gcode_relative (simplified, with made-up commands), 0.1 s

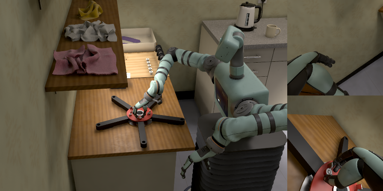R 490 -220 62, 1 0 -100, 99 11 1, 19, tips 16 24 104, 18 58 105, 5 55 104. L 360 469 311, 0 0 -100, -98 -18 0, 81, tips 13 10 103, 18 -89 104, 3 -90 105. Base. Camera 630 1224 1123, -9 -84 -54, -99 11 0

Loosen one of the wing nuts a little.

T1 G91 G1 X0.3 Y0.2 Z0.5 A0.0 B0.0 C-1.7 S32.2
T1 M100 (thumb) -0.4 -1.5 0.1
T2 G91 G1 X0.1 Y0.4 Z-0.2
